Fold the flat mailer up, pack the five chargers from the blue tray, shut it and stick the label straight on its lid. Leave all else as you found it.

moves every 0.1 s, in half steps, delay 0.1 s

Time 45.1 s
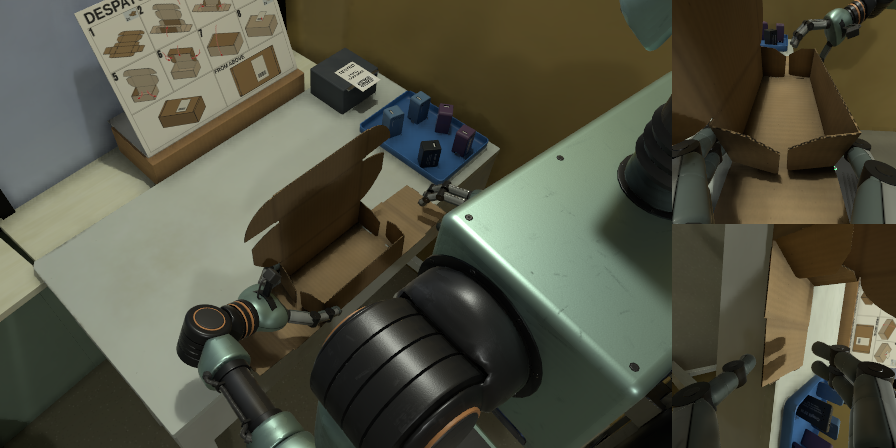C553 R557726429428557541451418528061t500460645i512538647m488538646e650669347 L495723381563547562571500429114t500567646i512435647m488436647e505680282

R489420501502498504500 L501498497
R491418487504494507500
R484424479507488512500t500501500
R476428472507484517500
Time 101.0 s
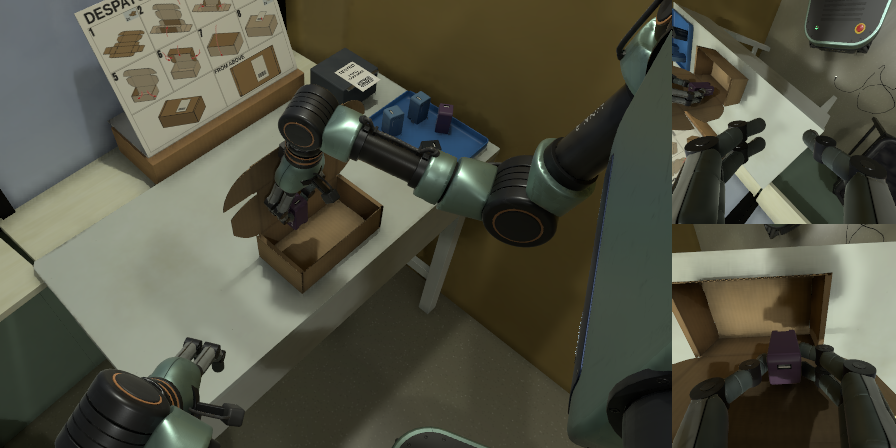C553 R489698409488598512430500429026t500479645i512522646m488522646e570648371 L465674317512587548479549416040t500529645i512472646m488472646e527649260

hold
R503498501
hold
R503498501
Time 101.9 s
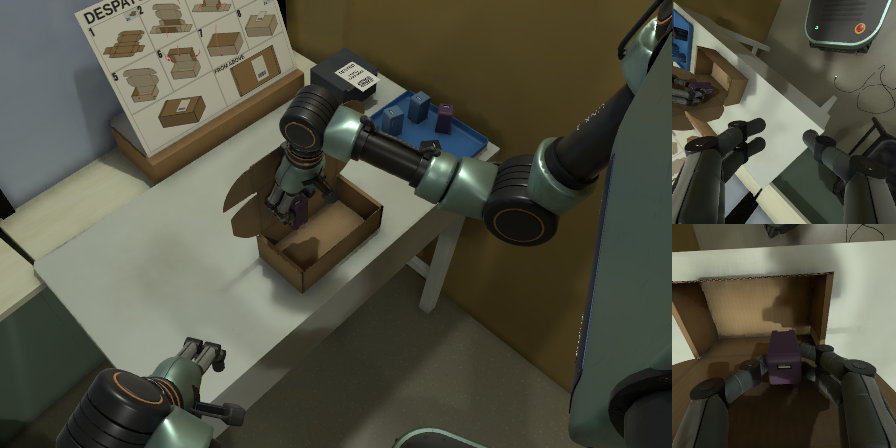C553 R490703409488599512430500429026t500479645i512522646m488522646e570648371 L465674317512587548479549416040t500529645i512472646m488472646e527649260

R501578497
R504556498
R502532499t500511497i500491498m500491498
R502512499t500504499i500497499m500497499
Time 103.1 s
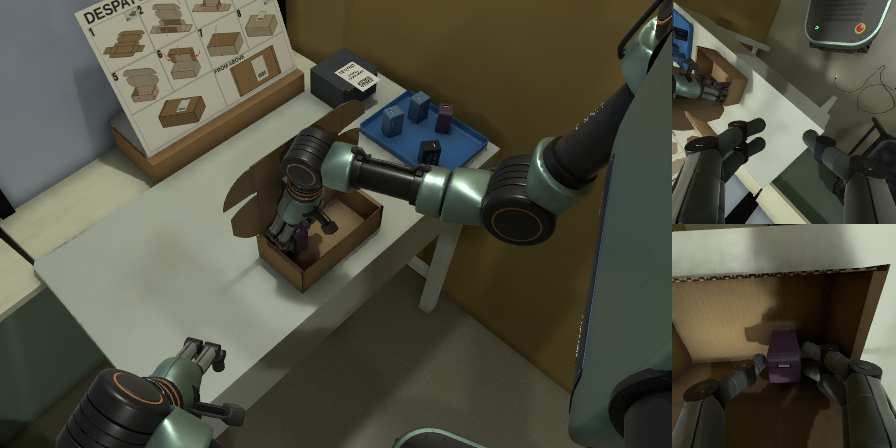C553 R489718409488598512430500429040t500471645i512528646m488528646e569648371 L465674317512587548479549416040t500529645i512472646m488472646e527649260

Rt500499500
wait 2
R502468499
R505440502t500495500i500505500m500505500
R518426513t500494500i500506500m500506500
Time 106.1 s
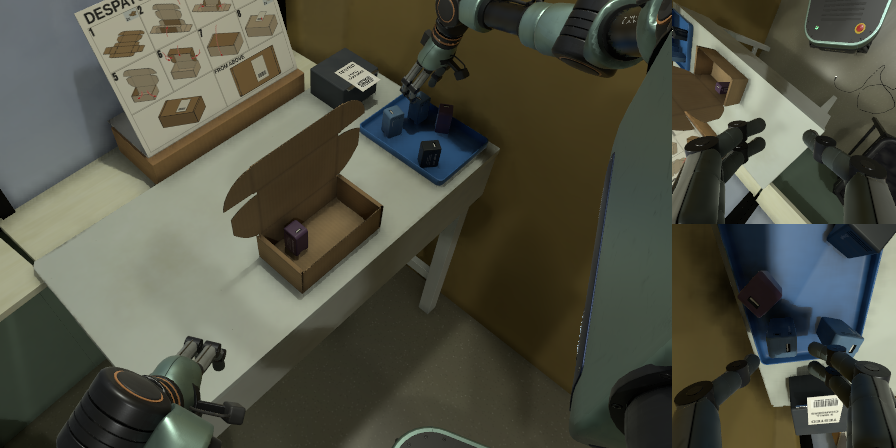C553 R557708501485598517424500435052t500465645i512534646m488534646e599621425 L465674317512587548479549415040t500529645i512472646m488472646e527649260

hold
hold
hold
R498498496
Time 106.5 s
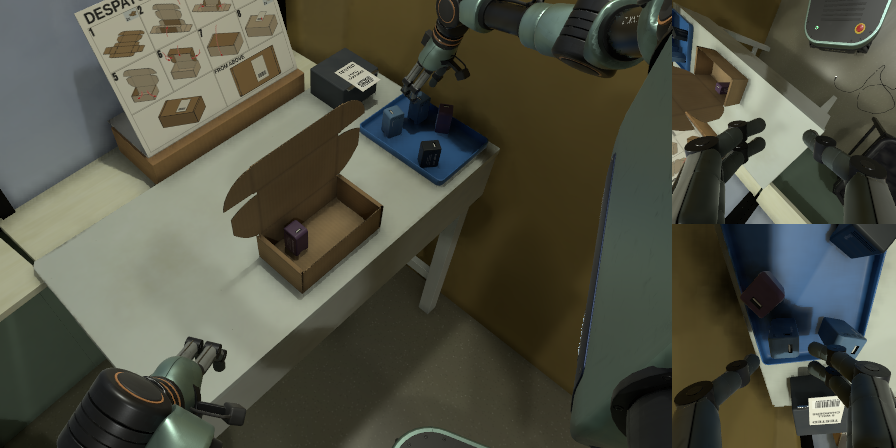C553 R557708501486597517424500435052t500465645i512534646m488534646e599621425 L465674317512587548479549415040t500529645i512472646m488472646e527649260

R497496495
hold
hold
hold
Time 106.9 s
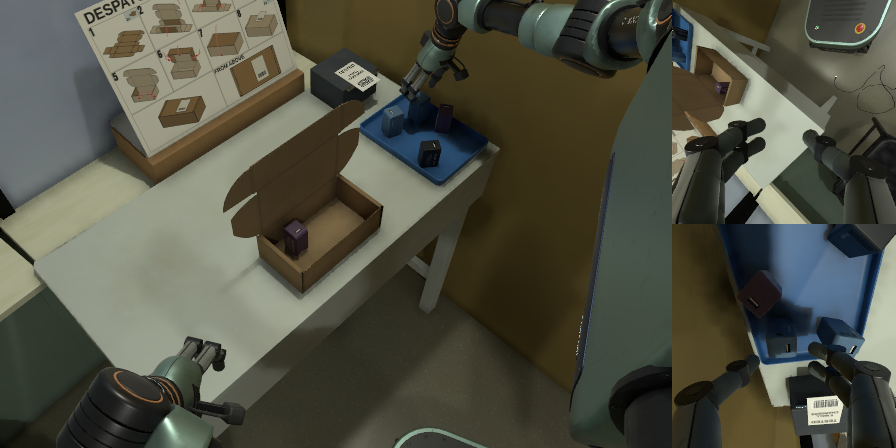C553 R556708501486597517424500435052t500465645i512534646m488534646e599621425 L465674317512587548479549415040t500529645i512472646m488472646e527649260

R504520498501496502500i500501500m500501500
R506540499501492502500
R504542495
R501526497500496500500
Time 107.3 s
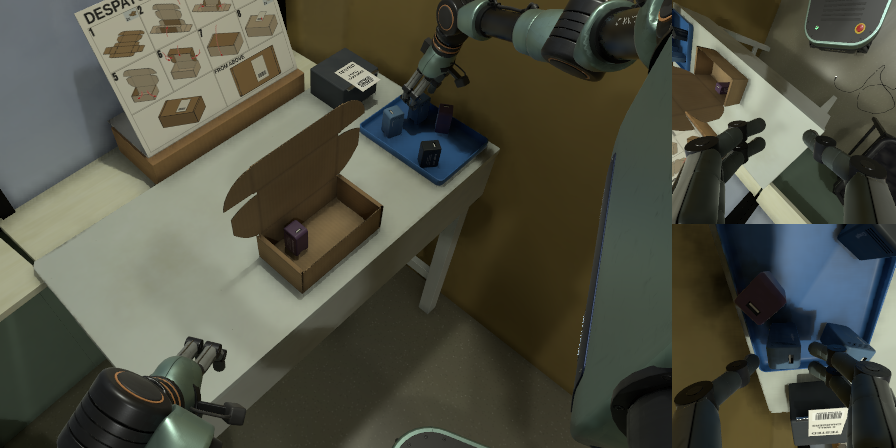C553 R557715501484597517426499433053t500465645i512534646m488534646e593622424 L465674317512587548479549415040t500529645i512472646m488472646e527649260

R500512496
hold
hold
Rt500504500i500496500m500496500
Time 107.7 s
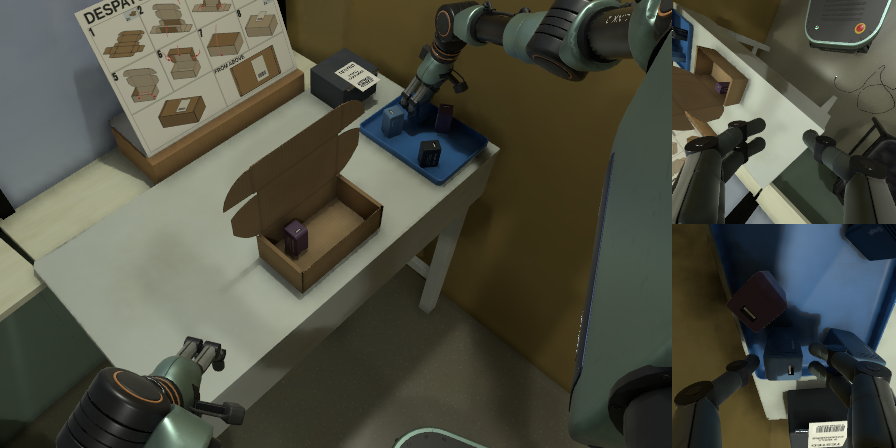C553 R557717501484597516427499432053t500465645i512534646m488534646e590622425 L465674317512587548479549415040t500529645i512472646m488472646e527649260

Rt500512500i500488500m500488500
hold
Rt500502500i500499500m500499500
Rt500505498i500496499m500497499
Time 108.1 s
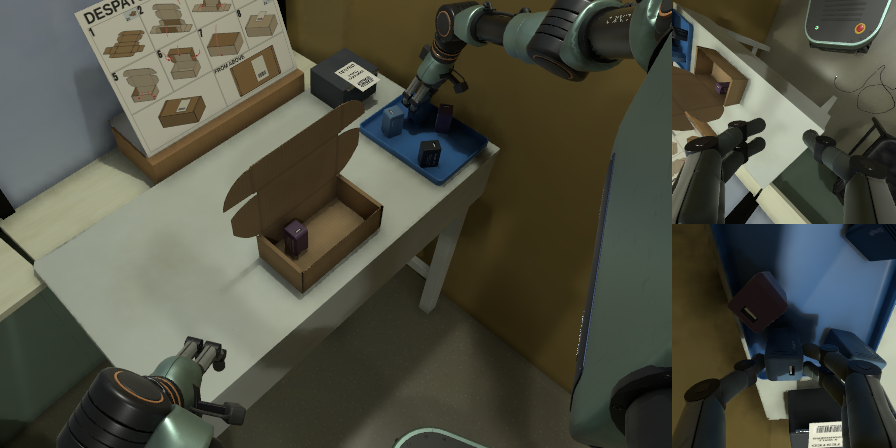C553 R557717501484597516427500432036t500473646i512526647m488526646e590622425 L465674317512587548479549415040t500529645i512472646m488472646e527649260

Rt500512496i500492498m500493498
Rt500517495i500487497m500487497
hold
Ri500487497m500488497
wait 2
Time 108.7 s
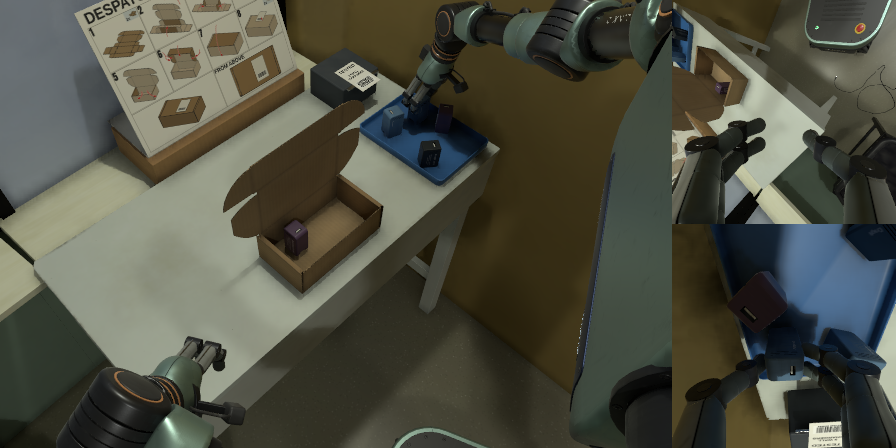C553 R557717501484597516427499432033t500475645i512525646m488525646e590622425 L465674317512587548479549415040t500529645i512472646m488472646e527649260

hold
R504492498
R502466499
R502438499
R502422495
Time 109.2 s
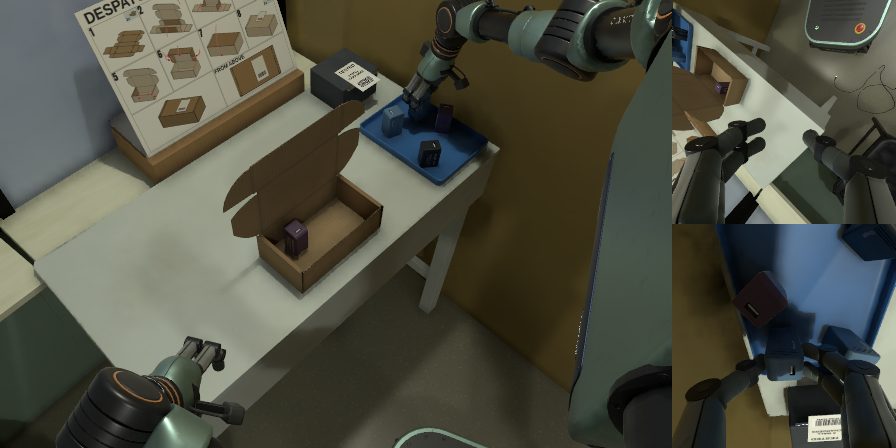C553 R557713501484597517427500432033t500475645i512525646m488525646e593622425 L465674317512587548479549415040t500529645i512472646m488472646e527649260

R496410484
R488406468
R473434440
R461466412
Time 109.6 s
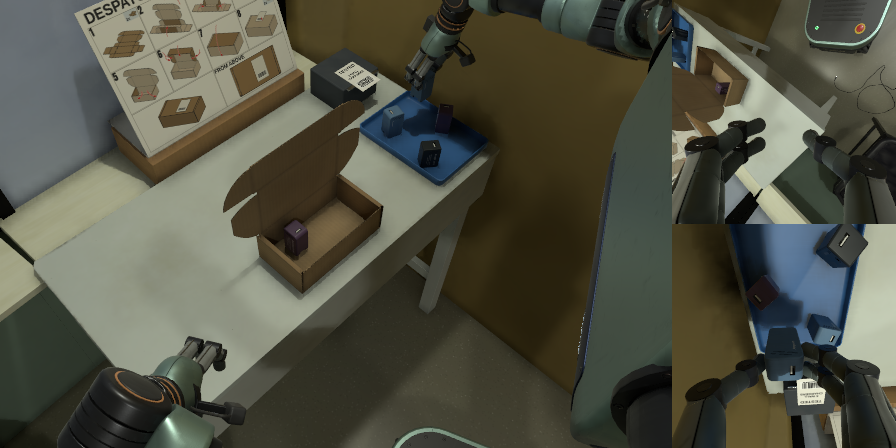C553 R554695494485597517427500432033t500475645i512525646m488525646e614614427 L465674317512587548479549415040t500529645i512472646m488472646e527649260

R455488402498498501500
R453494398
R454496400
R455498397
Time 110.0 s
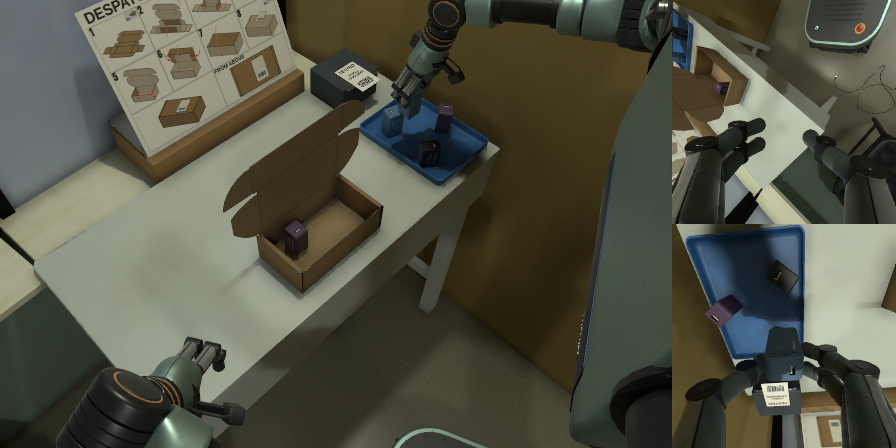C553 R545694474484597517427500432033t500475645i512525646m488525646e620614424 L465674317512587548479549415040t500529645i512472646m488472646e527649260

R457496401500498500500
R453496398
R452496396
R450496397
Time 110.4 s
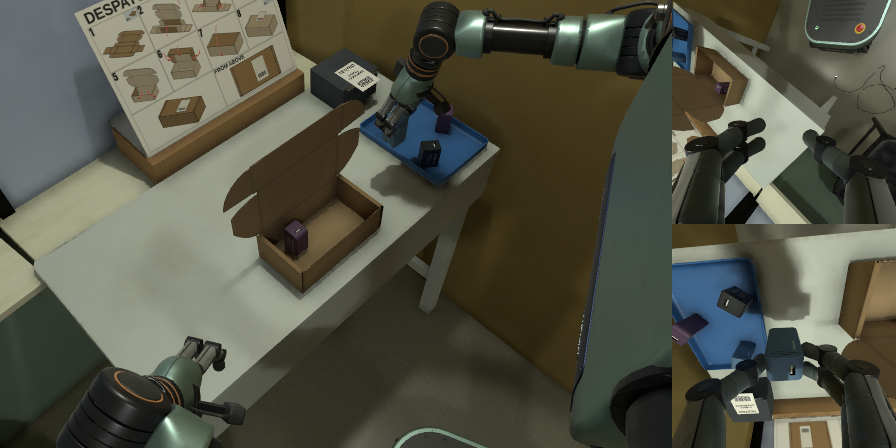C553 R535694453484597517428500431033t500475645i512525646m488525646e619624417 L465674317512587548479549415040t500529645i512472646m488472646e527649260

R448496401500498500500
R445498405
R440498407
R436498409
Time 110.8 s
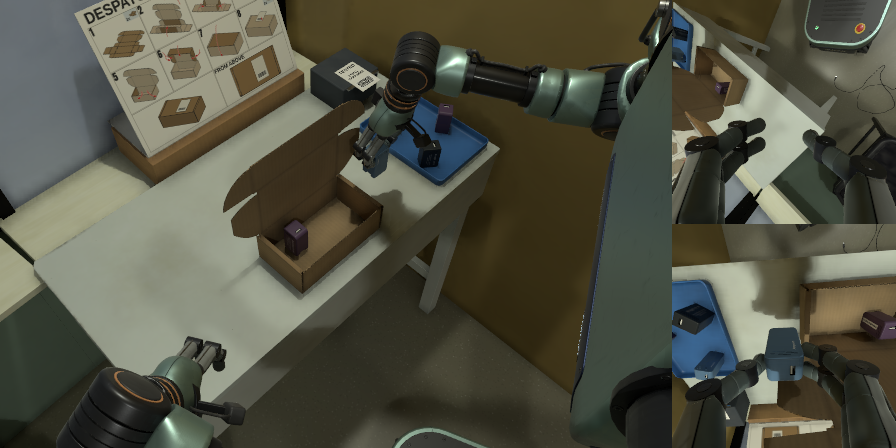C553 R524694433484597516428500430033t500475645i512525646m488525646e609640401 L465674317512587548479549415040t500529645i512472646m488472646e527649260

R436496412500498500500
R434496413
R433496411
R436500412
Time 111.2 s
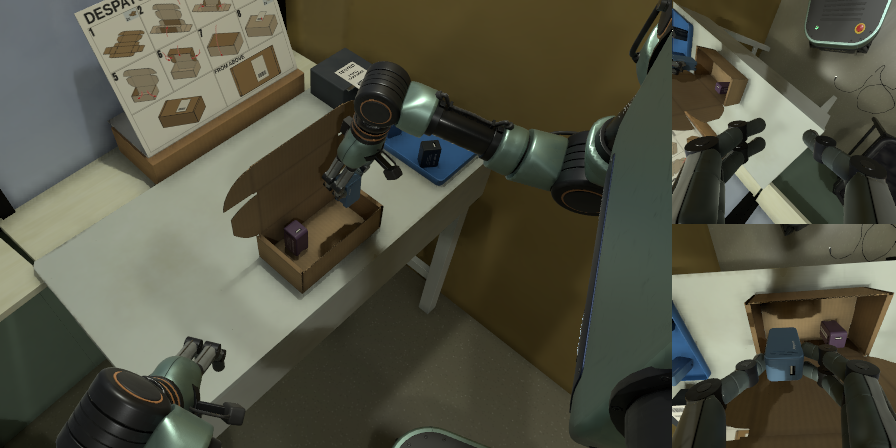C553 R512693418484597516429500430033t500475645i512525646m488525646e597649384 L465674317512587548479549415040t500529645i512472646m488472646e527649260

R436508414500498500500
R444514423
R466510452
hold
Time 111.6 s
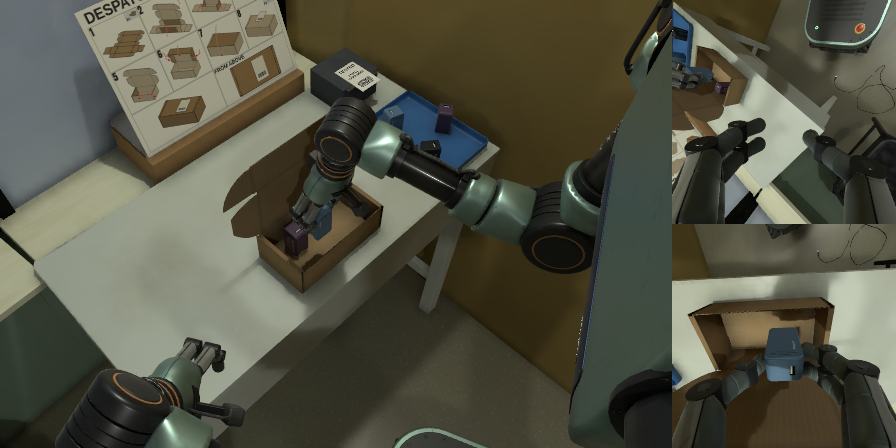C553 R499696400484597516429501429033t500475645i512525646m488525646e580651360 L464674317512587548479549416040t500529645i512472646m488472646e527649260

hold
hold
hold
R502498499
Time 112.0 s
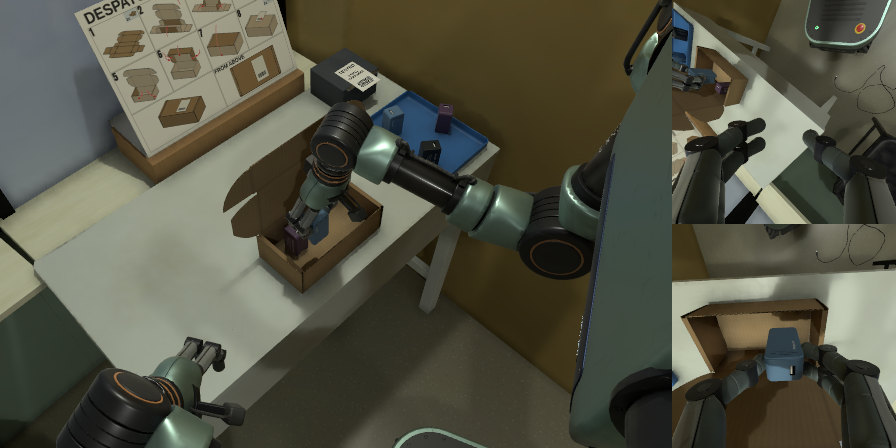C553 R499696401484597516429500429033t500475645i512525646m488525646e580651360 L465674317512587548479549416040t500529645i512472646m488472646e527649260

R503500501
hold
hold
hold
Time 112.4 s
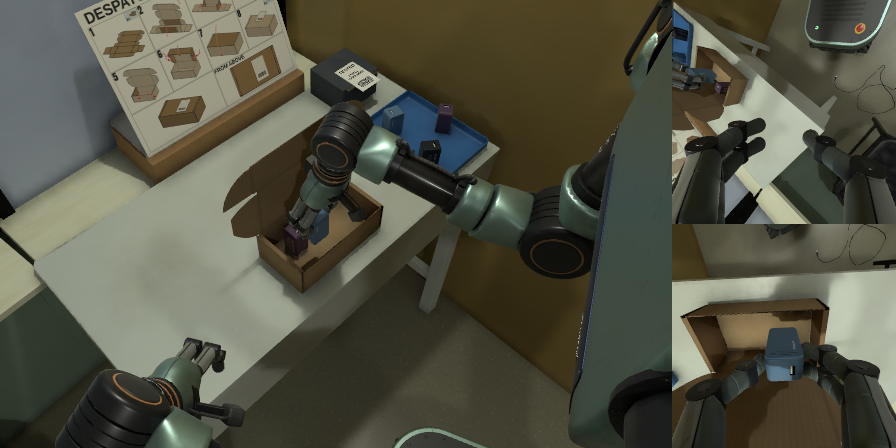C553 R499696401484597516429500429033t500475645i512525646m488525646e581651361 L465674317512587548479549416040t500529645i512472646m488472646e527649260

R502532499498500501500
R501568497
R502588499
R502578499
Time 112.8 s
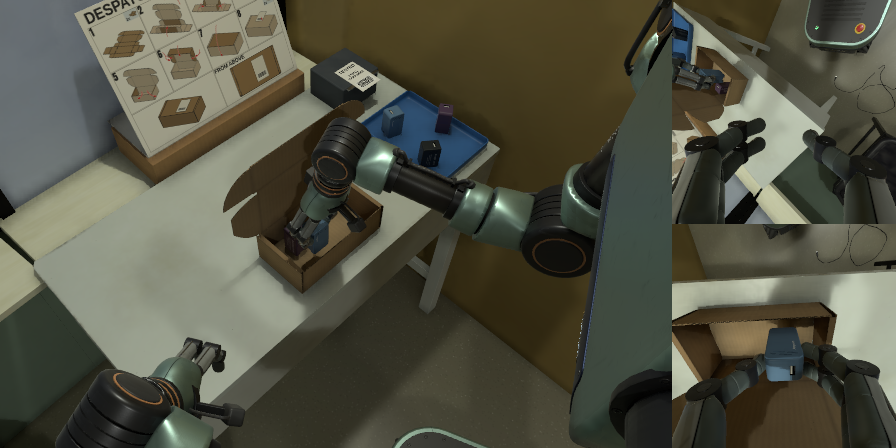C553 R499706401484598515429500429033t500475645i512525646m488525646e581651361 L465674317512587548479549416040t500529645i512472646m488472646e527649260

R502556499
R502534499t500511497i500490497m500491498
R502514499t500504499i500497499m500497499
Rt500499500i500501500m500501500
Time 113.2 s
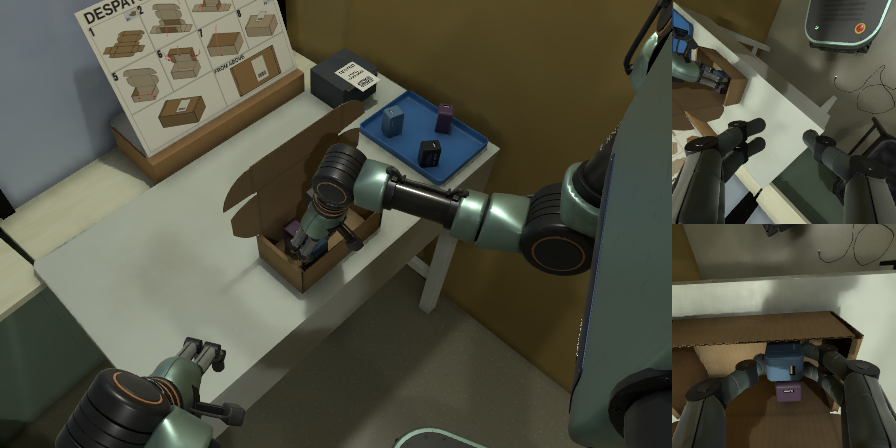C553 R499717401484597515429499429033t500475645i512525646m488525646e582651362 L465674317512587548479549416040t500529645i512472646m488472646e527649260

Rt500498500i500502500m500502500
Rt500497500i500503500m500503500
Rt500496500i500504500m500504500
Rt500496500i500504500m500504500
Rt500496500
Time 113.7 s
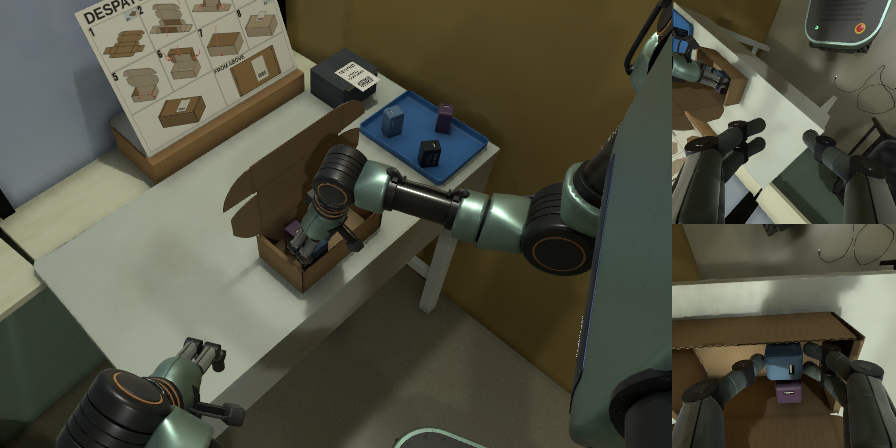C553 R499717401484597515429499429043t500470645i512530647m488529646e582651362 L465674317512587548479549416040t500529645i512472646m488472646e527649260

Ri500502500m500502500
hold
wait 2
R500468500
R504440503
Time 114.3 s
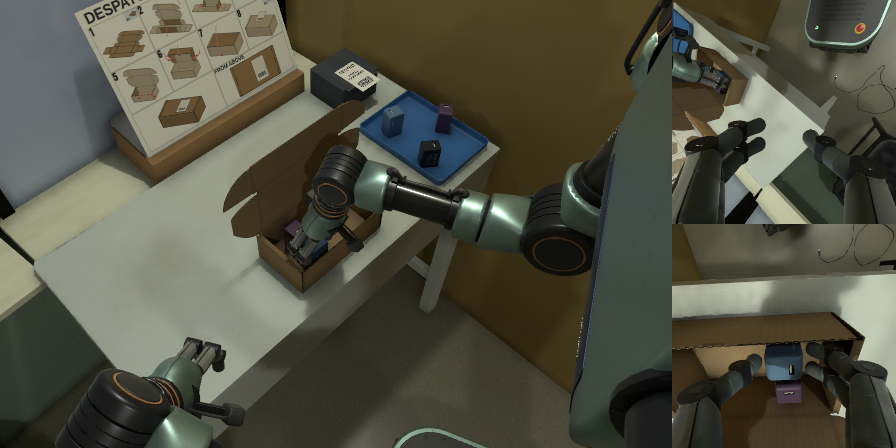C553 R499716401484597515429499429047t500467645i512531647m488531646e582651362 L465674317512587548479549416040t500529645i512472646m488472646e527649260

R518430522500506500500
R538444543500516500500
R553464567498522501500
R565486581497526499500
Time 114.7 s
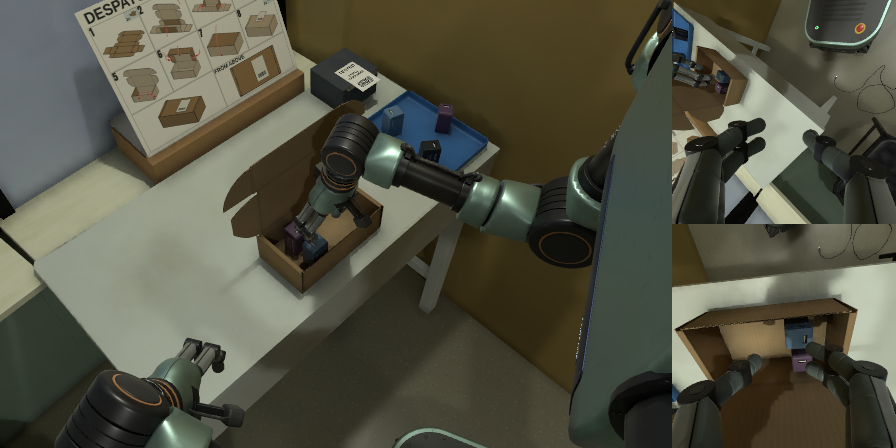C553 R505703409485597517423499436047t500467645i512531647m488531646e588652369 L465674317512587548479549416040t500529645i512472646m488472646e527649260

R570498585499528498500
R570500585499528498500
R570498585497528499500
R569498584497526499500
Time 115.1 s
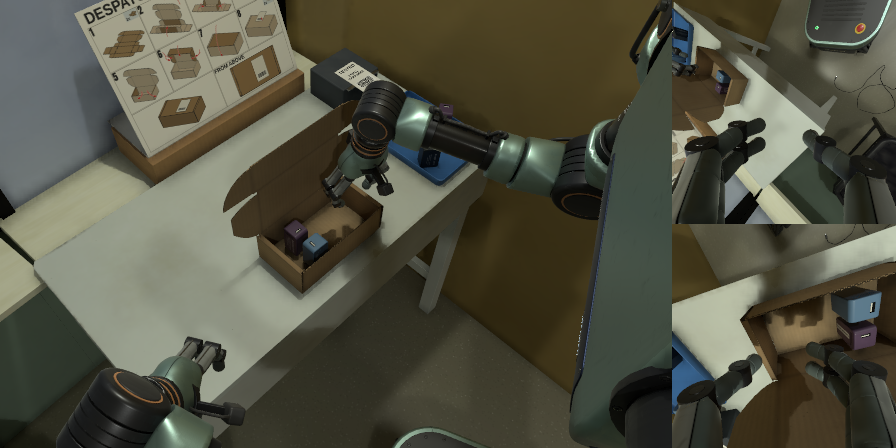C553 R519703427489598518412499453047t500467645i512531647m488531646e600647388 L465674317512587548479549416040t500529645i512472646m488472646e527649260

R568498582500526500500
R570498585500528500500
R569498584500526500500
R569498584499526498500
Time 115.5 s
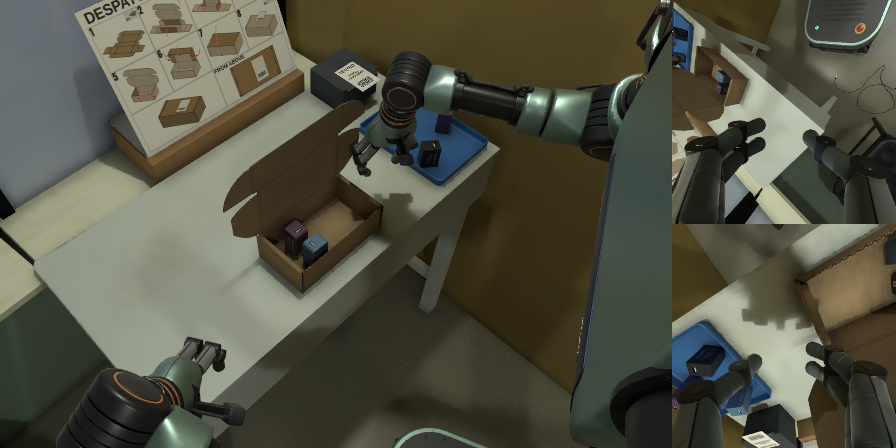C553 R533703445493598519404499470047t500467645i512531647m488531646e611638404 L465674317512587548479549416040t500529645i512472646m488472646e527649260

R568498582497526499500
R565496581498526501500
R569496584500528500500
R569496584500528500500
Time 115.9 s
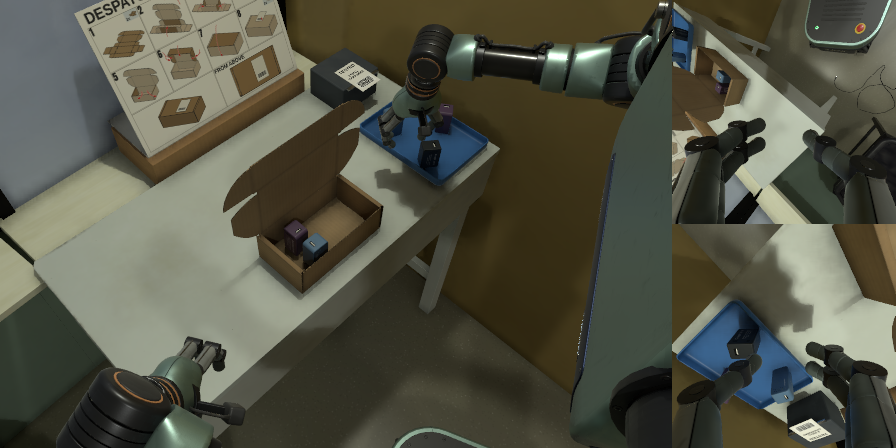C553 R545703460496598519401499487047t500467645i512531647m488531646e616629413 L465674317512587548479549416040t500529645i512472646m488472646e527649260

R568498582500526500500
R572498584499526498500
R571498583499528498500
R564500579500526500500
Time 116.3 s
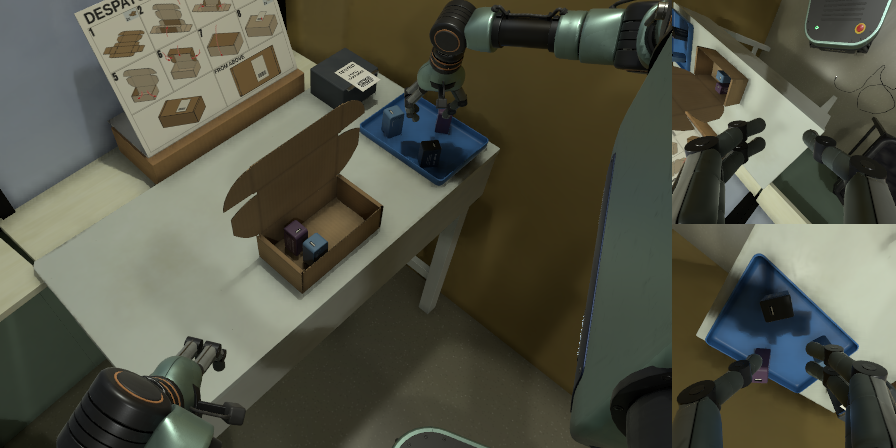C553 R562704481501598518400500509047t500467645i512531647m488531646e618618422 L465674317512587548479549416040t500529645i512472646m488472646e527649260

R557520569500522500500
R544540554500518500500
R525534525
hold
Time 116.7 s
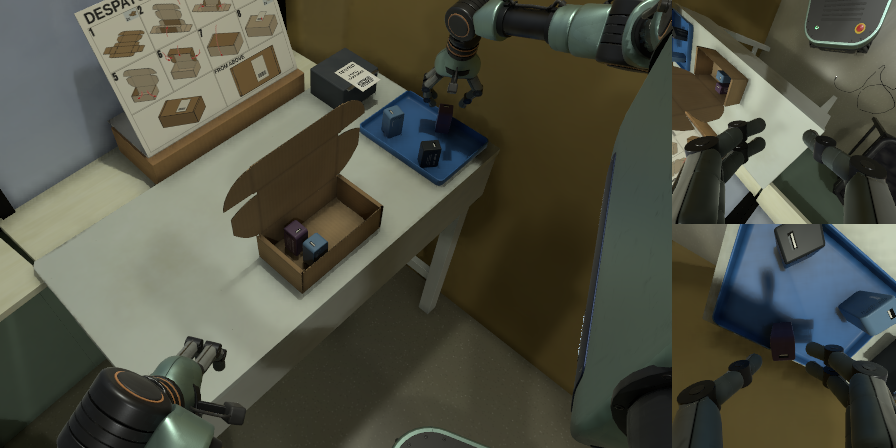C553 R571710492503599516402499522047t500467645i512531647m488531646e612620423 L465674317512587548479549415040t500529645i512472646m488472646e527649260

R501498497502500499500
hold
hold
hold
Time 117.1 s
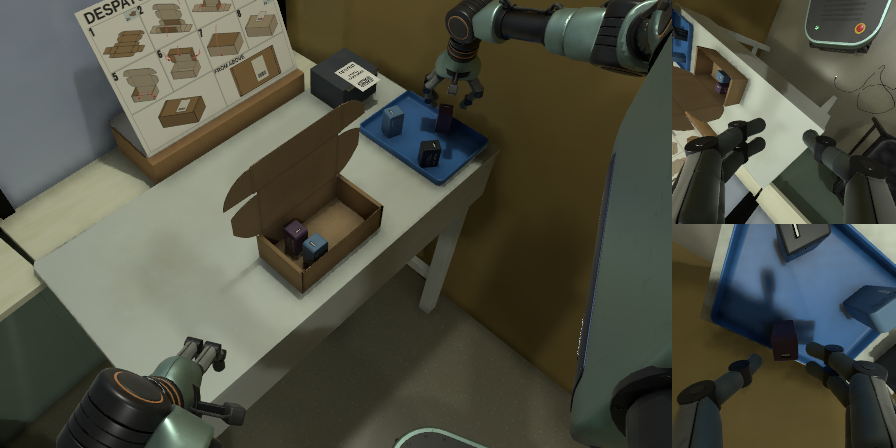C553 R571710492504599517402500522047t500467645i512531647m488531646e611621423 L465674317512587548479549416040t500529645i512472646m488472646e527649260

hold
R500496496
R499496494
R500496496
hold
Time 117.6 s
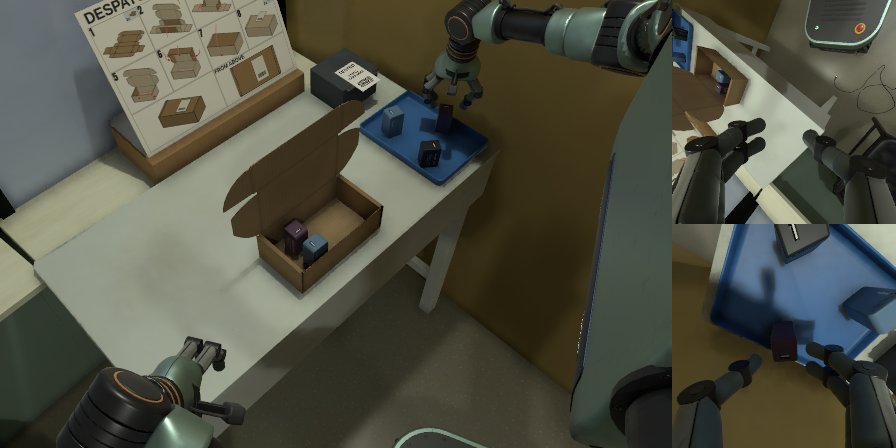C553 R571710492504598517402500522047t500467645i512531647m488531646e612621423 L465674317512587548479549416040t500529645i512472646m488472646e527649260

hold
R501520497500496500500
R499540498500490500500
R498540496
R499524498
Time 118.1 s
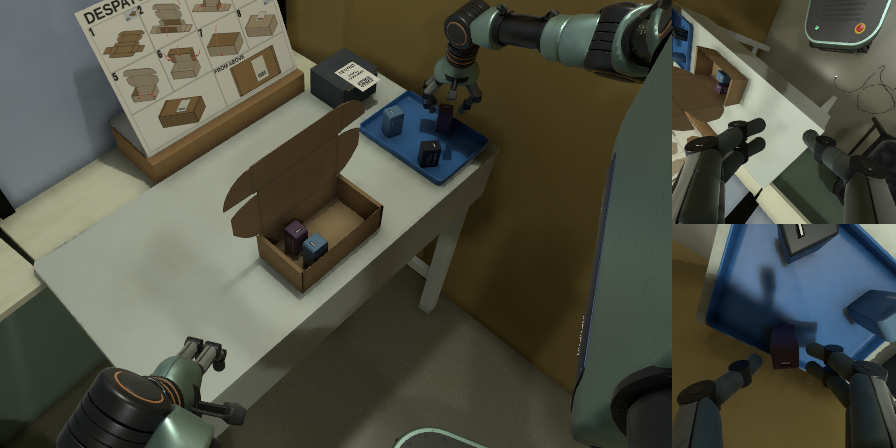C553 R570714492503599517402500519047t500467645i512531647m488531646e608623422 L465674317512587548479549415040t500529645i512472646m488472646e527649260

R501512497
hold
hold
Rt500504500i500496500m500497500
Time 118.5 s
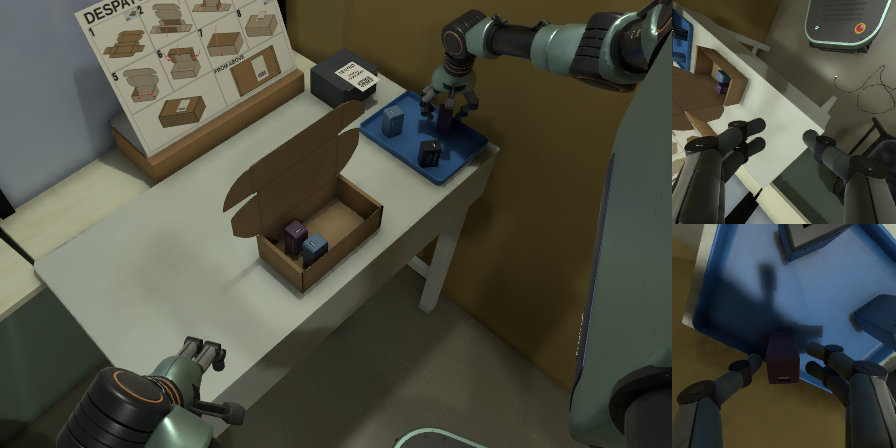C553 R570718492503599517402500518047t500467645i512531647m488531646e605625421 L465674317512587548479549415040t500529645i512472646m488472646e527649260

Rt500511500i500488500m500489500
Rt500511500
Rt500501500i500499500m500499500
Rt500506499i500496499m500496499
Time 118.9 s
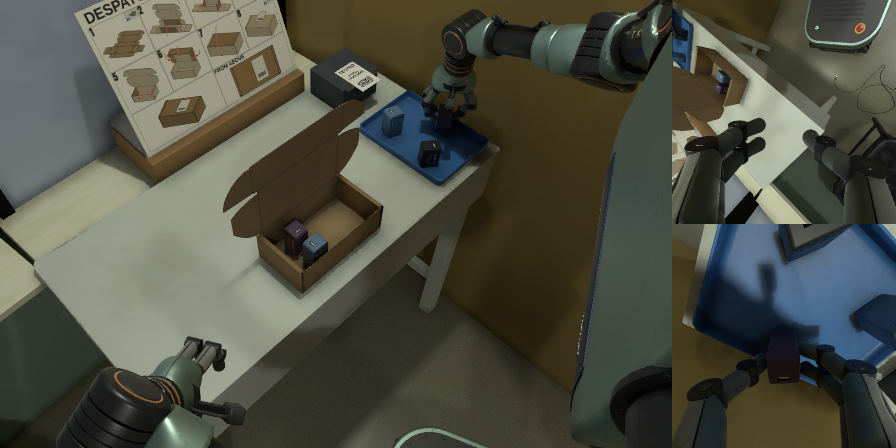C553 R570718492503599517402500518031t500475645i512523647m488524646e605625421 L465674317512587548479549415040t500529645i512472646m488472646e527649260

Rt500511496i500492497m500492498
Rt500517494i500486496m500487496
Rt500515495m500488497
hold
hold
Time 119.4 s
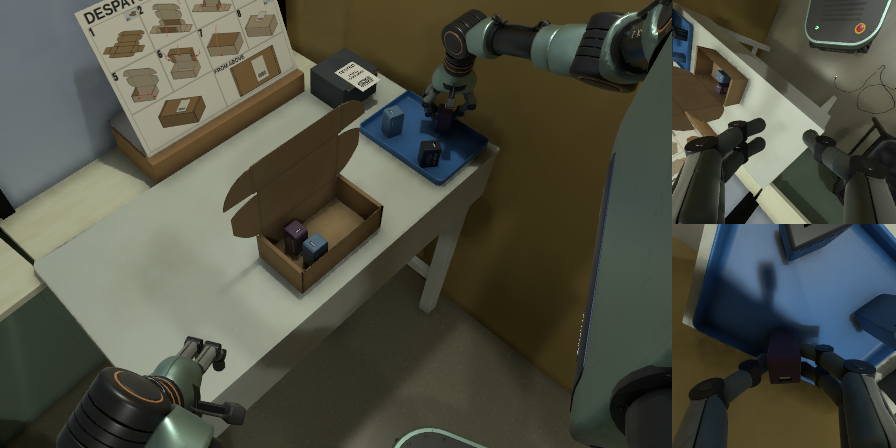C553 R570718492503599517402500518026t500478645i512521646m488521646e605625421 L465674317512587548479549415040t500529645i512472646m488472646e527649260

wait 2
R501490497
R502452499
R501410497502498499500
R493390488502486499500
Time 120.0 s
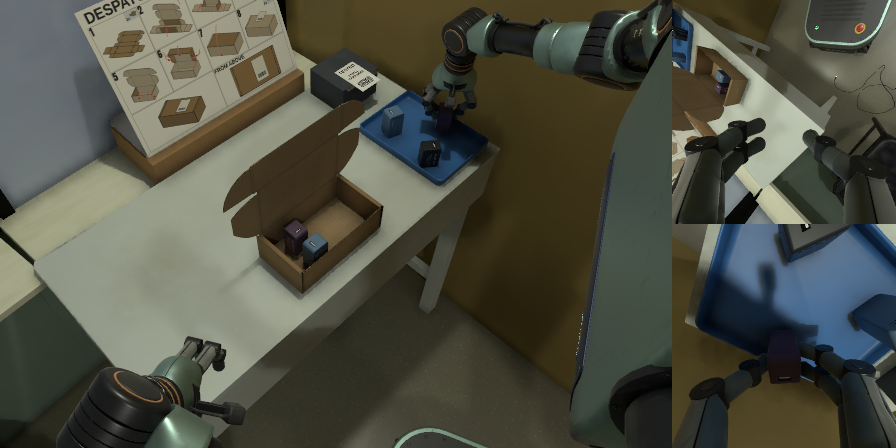C553 R570712492503598517402500518026t500478645i512521646m488521646e612620423 L465674317512587548479549415040t500529645i512472646m488472646e527649260

R482398471500476500500
R460432446498470501500
R442470424498470501500
R431488412498470501500
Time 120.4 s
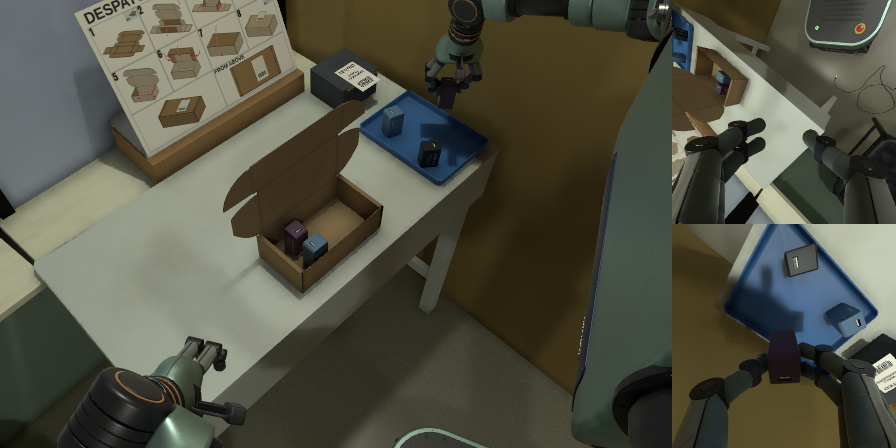C553 R566696487501598518400500504026t500478645i512521646m488521646e621609427 L465674317512587548479549416040t500529645i512472646m488472646e527649260

R430494410498470501500
R431496412500470500500
R431496412500470500500
R431496412498470501500
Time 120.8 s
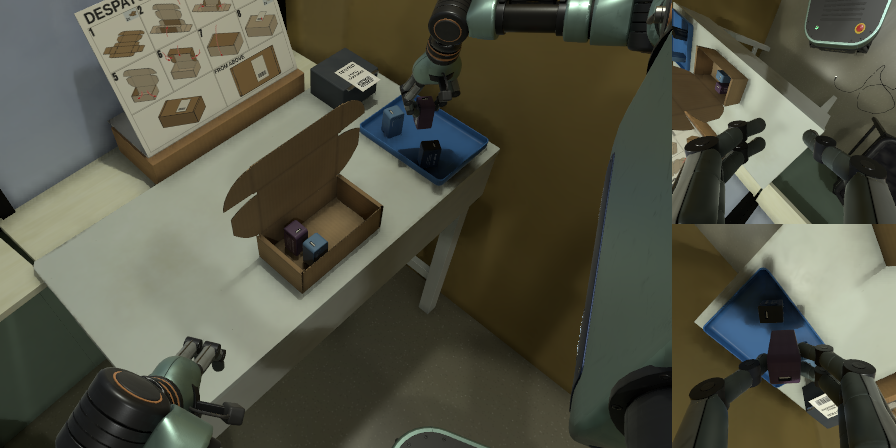C553 R550695467497598518402500480026t500478645i512521646m488521646e620618422 L465674317512587548479549415040t500529645i512472646m488472646e527649260

R431496412498470501500
R432498414500470500500
R430498415500470500500
R426496419500470500500
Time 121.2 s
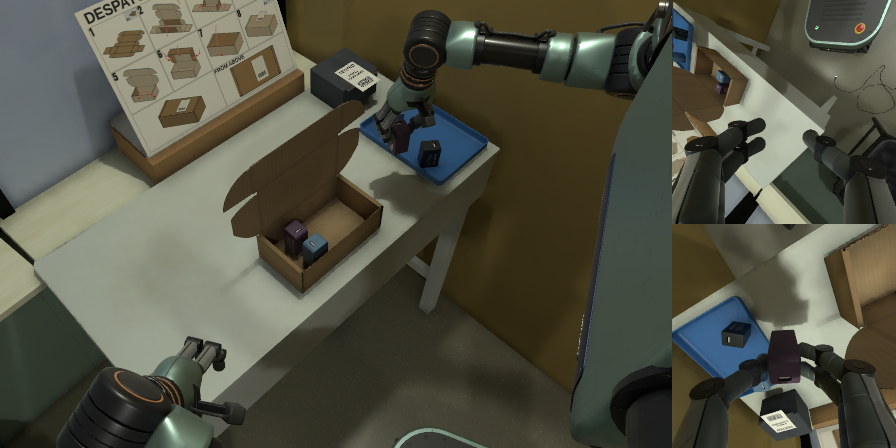C553 R535695449493598516409500459026t500478645i512521646m488521646e613632411 L465674317512587548479549415040t500529645i512472646m488472646e527649260

R421496424500470500500
R415496429500470500500
R414498435500470500500
R414508439501472502500
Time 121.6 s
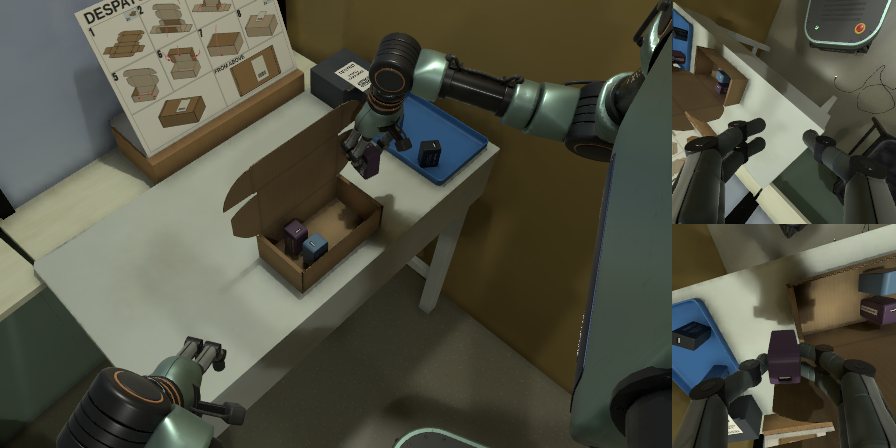C553 R518695434490599514420500440026t500478645i512521646m488521646e596644396 L465674317512587548479549415040t500529645i512472646m488472646e527649260

R424516445501474502500
R452510464500484500500
R486500487500494500500
R502498499
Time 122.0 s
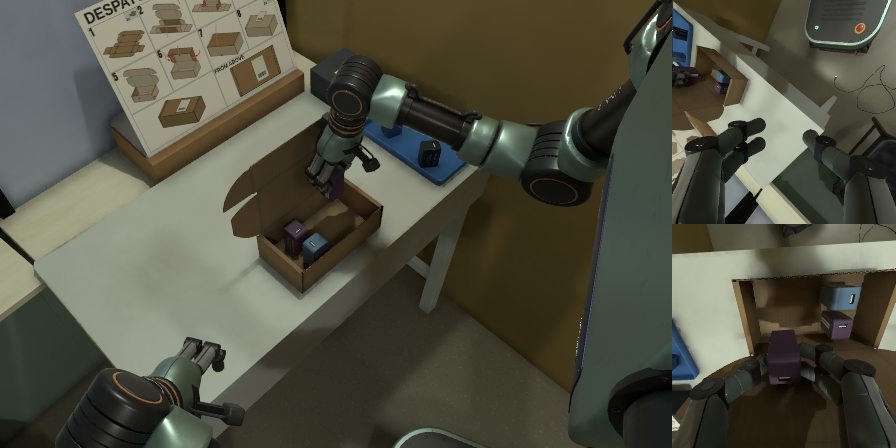C553 R505697425488599512430500429026t500478645i512521646m488521646e586648387 L464674317512587548479549416040t500529645i512472646m488472646e527649260

hold
R502504499
R504534498
R506566499
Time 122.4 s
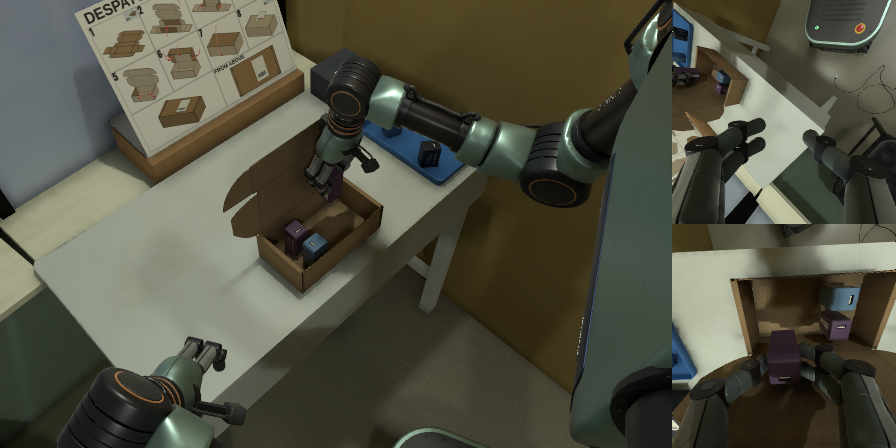C553 R505698425487598512430500429026t500478645i512521646m488521646e586648386 L465674317512587548479549415040t500529645i512472646m488472646e527649260

R508584498
R505578497
R504558498
R502532499t500511497i500491498m500491498
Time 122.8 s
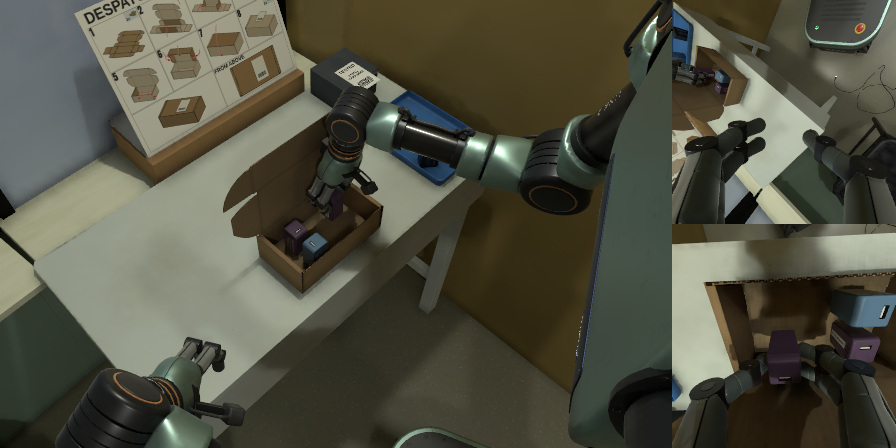C553 R506715425488599512430500429026t500478645i512521646m488521646e585649384 L465674317512587548479549416040t500529645i512472646m488472646e527649260

R501512497t500504499i500497499m500497499
Rt500499500i500501500m500501500
Rt500498500i500502500m500502500
Rt500497500i500503500m500503500
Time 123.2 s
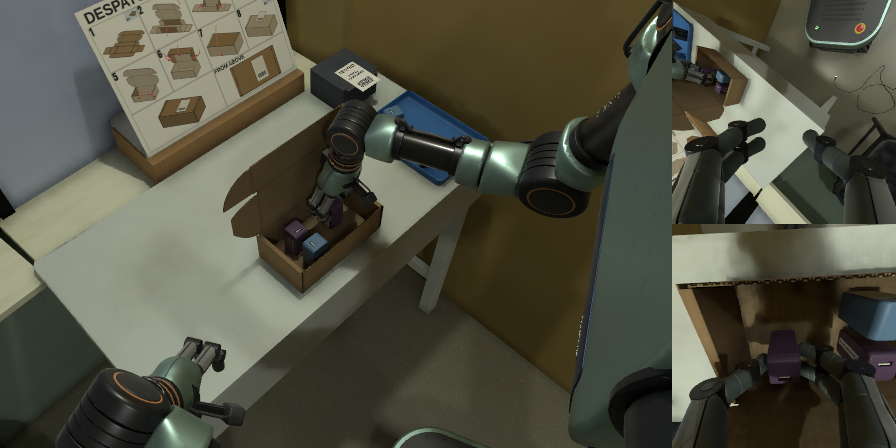C553 R506718425488598512430500429028t500477645i512522646m488522646e585649383 L465674317512587548479549416040t500529645i512472646m488472646e527649260

Rt500496500i500504500m500504500
Rt500495500i500504500m500504500
hold
Ri500502500m500502500
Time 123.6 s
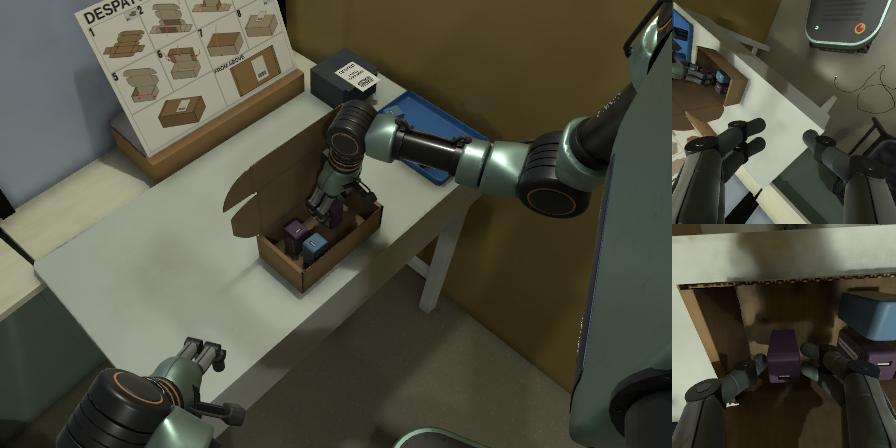C553 R506718425487598512430500429037t500472645i512527647m488527646e585649383 L465674317512587548479549416040t500529645i512472646m488472646e527649260

hold
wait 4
R501498502
hold
hold
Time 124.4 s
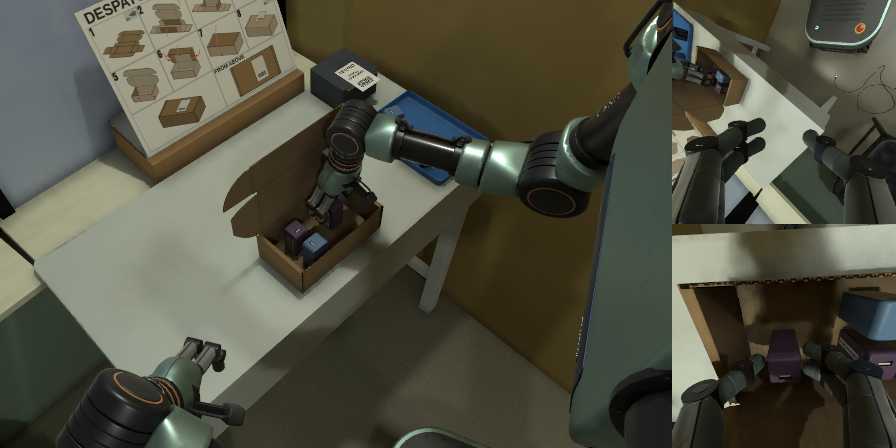C553 R506718425488598512430500429040t500471645i512528647m488528647e585649384 L465674317512587548479549416040t500529645i512472646m488472646e527649260

hold
R502470499
R504440500501502502500t500496500i500505500m500505500
R521426509501504502500t500493500i500507500m500507500
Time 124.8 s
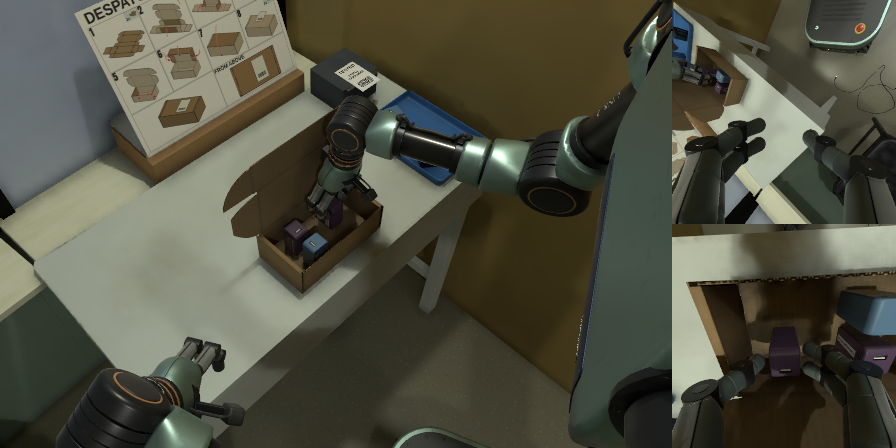C553 R506712425487598512429500429041t500470645i512529647m488529647e586649384 L465674317512587548479549416040t500529645i512472646m488472646e527649260

R543432522500506500500
R565456538499508498500
R583482551499512498500
R591498556500512500500
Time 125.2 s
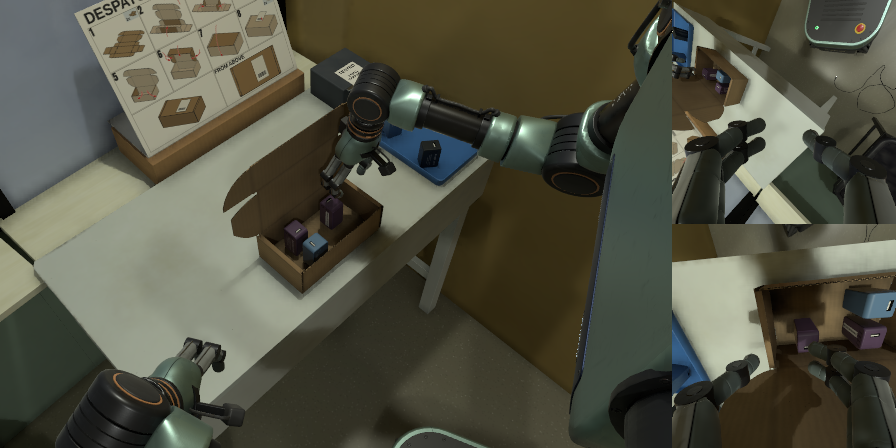C553 R516703431488598513426500433053t500464645i512534646m488534646e595647391 L465674317512587548479549416040t500529645i512472646m488472646e527649260

R589498557500512500500
R584498560500512500500
R576498566500510500500
R555498582500510500500
